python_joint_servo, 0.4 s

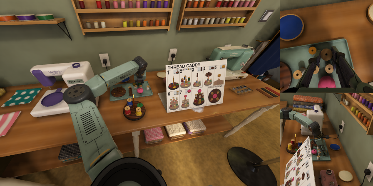R joints -29 94 88 90 106 74 -50, 870 -179 45, 44 -10 -89, -23 -97 0, 30. Torso joints 561. Base. Camera 236 -20 536, 71 -18 -68, -25 -97 0
arm.servo_j([-0.505, 1.648, 1.534, 1.565, 1.845, 1.299, -0.875])
arm.gripper.move(0.030)
torso.move(0.561)
base.move(0.000, 0.000, 0.000)

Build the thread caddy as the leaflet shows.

arm.servo_j([-0.531, 1.727, 1.470, 1.624, 1.787, 1.382, -0.952])
arm.gripper.move(0.001)
